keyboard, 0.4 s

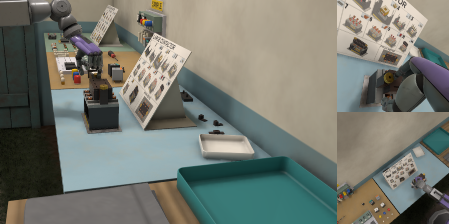R -255 320 1263, -7 100 2, 98 7 -19, 25, tips 15 18 122, 14 80 123, 6 36 85, -8 31 78, -18 32 70. Base. Camera 479, 2 34 94, 100 -5 0

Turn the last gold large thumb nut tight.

> a15 w13 x3 index 0 -2 0 middle 0 0 1 B 0 0 -0.1
